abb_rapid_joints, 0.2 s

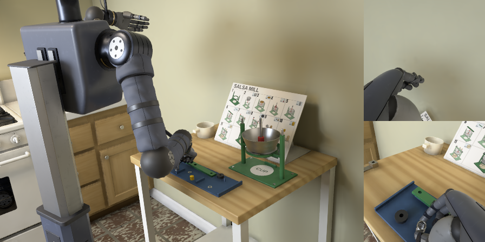R joints -18 24 -20 109 28 -39 22, 363 -114 35, -5 45 -89, 99 11 0, 5, tips 15 32 124, 16 61 125, 7 44 71, -10 40 63, -21 39 57. L joints 57 37 -27 138 32 -91 133, 516 115 610, 59 -79 -19, -77 -62 16, 96, tips 15 12 123, 21 -106 124, 4 -106 125, -13 -107 122, -28 -104 102. Torso joints 916. Base. Camera -670 -989 693, 74 59 -33, 60 -80 -8
T_ROB_R: MoveAbsJ [-18.0,24.3,-20.4,108.5,27.9,-39.4,22.1], vmax, fine, tool0;
T_ROB_R: g_MoveTo 4.6;
T_ROB_R: Set_thumb [14.9,32.4,123.6];
T_ROB_R: Set_index [15.5,60.5,125.1];
T_ROB_R: Set_middle [6.7,43.5,71.3];
T_ROB_R: Set_ring [-9.6,40.2,63.1];
T_ROB_R: Set_little [-20.9,38.8,56.8];
T_ROB_L: MoveAbsJ [56.6,37.4,-27.3,138.5,32.3,-90.8,133.4], vmax, fine, tool0;
T_ROB_L: g_MoveTo 96.0;
T_ROB_L: Set_thumb [15.0,12.0,123.1];
T_ROB_L: Set_index [21.1,-105.7,124.2];
T_ROB_L: Set_middle [4.0,-106.2,125.3];
T_ROB_L: Set_ring [-12.6,-106.9,121.5];
T_ROB_L: Set_little [-28.2,-104.4,102.2];
Set_torso [916.2];
Set_base [0.0,0.0,0.0];

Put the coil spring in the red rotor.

T_ROB_R: MoveAbsJ [-18.5,24.6,-19.5,111.4,27.7,-41.6,23.2], vmax, fine, tool0;
T_ROB_R: g_MoveTo 0.0;
T_ROB_R: Set_thumb [15.9,41.1,121.9];
T_ROB_R: Set_index [16.3,53.4,122.9];
T_ROB_R: Set_middle [6.7,43.5,68.3];
T_ROB_R: Set_ring [-9.7,40.2,61.1];
T_ROB_R: Set_little [-20.2,39.8,54.8];
Set_base [0.2,0.0,0.0];
